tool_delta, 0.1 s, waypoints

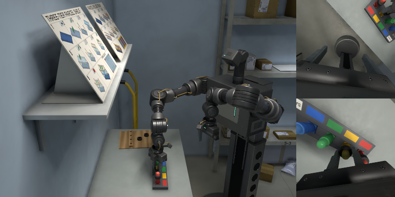R 49 984 1318, 0 100 0, 68 0 -73, 37. L 316 774 1249, 0 100 0, -50 0 87, 110. Base. Camera 1060, 0 37 93, 100 1 0

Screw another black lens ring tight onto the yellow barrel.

R500499501500500501514 L500501500 B500500499
